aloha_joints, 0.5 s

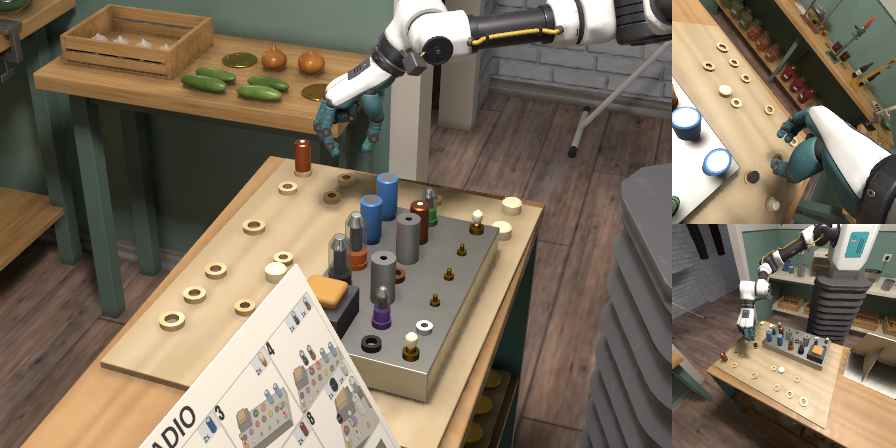R joints -8 63 98 57 -49 10, 431 -514 147, -1 1 -100, 100 0 -1, 34, tips 15 22 124, 24 71 126, 6 71 125, -10 40 66, -21 40 59. Torso joints 458. Base. Camera 483 873 882, -2 -85 -53, -100 2 0
[-0.144, 1.099, 1.712, 0.988, -0.858, 0.169, 0.35, 0.015, 0.022, 0.124, 0.024, 0.071, 0.126, 0.006, 0.071, 0.125, -0.010, 0.040, 0.066, -0.021, 0.040, 0.059, 0.458, 0.000, 0.000, 0.000]

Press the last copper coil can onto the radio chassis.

[0.211, 0.961, 1.219, 1.336, -1.056, -0.725, 0.36, 0.014, 0.022, 0.124, 0.024, 0.072, 0.126, 0.006, 0.072, 0.125, -0.010, 0.040, 0.066, -0.021, 0.040, 0.059, 0.458, 0.000, 0.000, 0.000]
